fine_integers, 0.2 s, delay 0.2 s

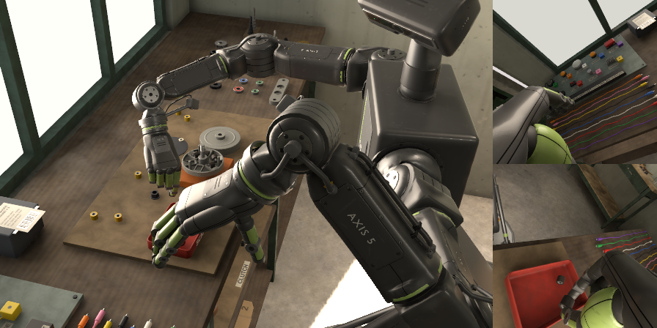R 520 -73 127, 1 2 -100, -49 87 1, 3, tips 15 33 124, 16 58 125, 7 44 64, -10 42 58, -21 41 52. L 327 441 457, 0 0 -100, -100 0 0, 96, tips 15 12 123, 21 -106 124, 4 -106 125, -13 -107 122, -28 -104 102. Base. Camera 227 951 976, 9 -80 -59, -99 -12 1
52026,-7282,12651,-7889,30204,277,326,1506,3294,12408,1579,5819,12526,664,4420,6434,-977,4186,5789,-2122,4078,5238,32703,44112,45660,22199,-22208,-2,9600,1504,1197,12309,2112,-10565,12424,396,-10618,12530,-1256,-10691,12154,-2815,-10438,10221,0,0,0

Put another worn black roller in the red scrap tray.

52269,-1320,6539,-7665,30491,-38,0,1587,3927,12241,1674,5141,12312,658,4416,6416,-985,4203,5766,-2090,4028,5296,32714,44124,45657,22193,-22203,6,9600,1503,1197,12309,2112,-10565,12424,396,-10618,12530,-1257,-10691,12154,-2815,-10438,10221,-6,-16,-2
